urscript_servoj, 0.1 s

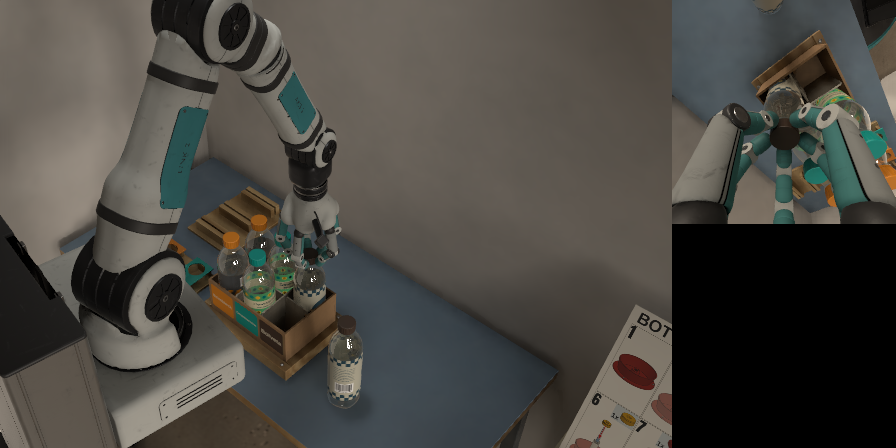R joints -18 25 125 0 30 -82, 456 130 215, -1 -1 -100, -18 98 -1, 29, tips 0 -23 147, 23 -8 146, 14 18 147, -13 18 146, -21 -7 146. Torso joints 792. Base. Camera -215 -757 1294, 47 57 -67, 78 -62 2
servoj([-0.3164, 0.4447, 2.1874, -0.0080, 0.5189, -1.4326])
rq_move(207)
set_thumb([0.000, -0.023, 0.147])
set_index([0.023, -0.008, 0.146])
set_middle([0.014, 0.018, 0.147])
set_ring([-0.013, 0.018, 0.146])
set_little([-0.021, -0.007, 0.146])
set_torso([0.792])
set_base([0.000, 0.000, 0.0000])

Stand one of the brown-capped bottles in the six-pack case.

servoj([-0.3164, 0.4462, 2.1875, -0.0077, 0.5173, -1.4331])
rq_move(190)
set_thumb([0.000, -0.031, 0.147])
set_index([0.030, -0.010, 0.146])
set_middle([0.018, 0.025, 0.147])
set_ring([-0.017, 0.023, 0.146])
set_little([-0.028, -0.009, 0.146])
